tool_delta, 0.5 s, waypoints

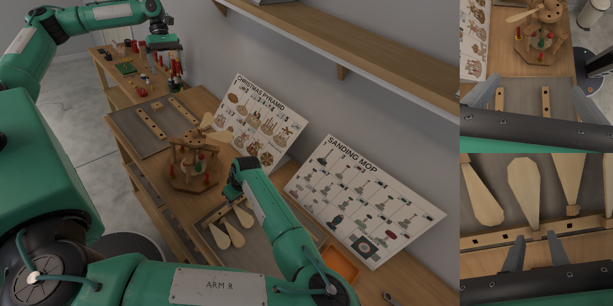R 116 704 391, -3 100 3, -75 0 -66, 34. L -175 444 801, 32 79 -53, -85 -1 -53, 110. Base. Camera 773, 11 74 66, 99 -14 0

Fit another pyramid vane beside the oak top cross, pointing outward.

R500500518501500499500 L500500500500500500501 B500500500
